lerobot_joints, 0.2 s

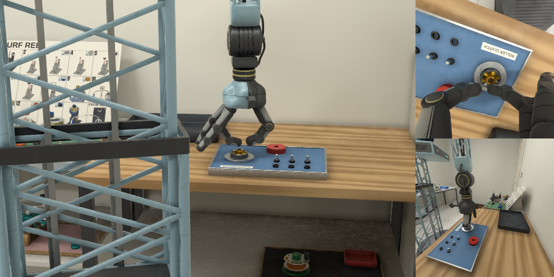R joints 50 72 3 104 -41 4 -93, 440 -410 57, 0 0 -100, 8 100 0, 10, tips 0 -18 158, 30 117 163, 0 15 160, -30 114 165. Torso joints 840. Camera -1277 19 580, 94 -18 -28, -19 -98 -1
{"j1.pos": 49.9, "j2.pos": 72.3, "j3.pos": 3.0, "j4.pos": 104.4, "j5.pos": -41.3, "j6.pos": 4.3, "j7.pos": -93.2, "grip.pos": 7, "thumb_x.pos": 0.0, "thumb_y.pos": -18.4, "thumb_z.pos": 158.1, "index_x.pos": 30.3, "index_y.pos": 117.4, "index_z.pos": 163.4, "middle_x.pos": 0.0, "middle_y.pos": 14.9, "middle_z.pos": 160.5, "ring_x.pos": -30.3, "ring_y.pos": 113.9, "ring_z.pos": 165.3, "t1.pos": 840.1}

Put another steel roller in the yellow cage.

{"j1.pos": 53.9, "j2.pos": 72.0, "j3.pos": 4.6, "j4.pos": 103.4, "j5.pos": -43.7, "j6.pos": 6.3, "j7.pos": -96.2, "grip.pos": 9, "thumb_x.pos": 0.0, "thumb_y.pos": -19.7, "thumb_z.pos": 158.1, "index_x.pos": 30.3, "index_y.pos": 121.3, "index_z.pos": 160.1, "middle_x.pos": 0.0, "middle_y.pos": 16.2, "middle_z.pos": 160.5, "ring_x.pos": -30.3, "ring_y.pos": 123.2, "ring_z.pos": 158.4, "t1.pos": 840.0}
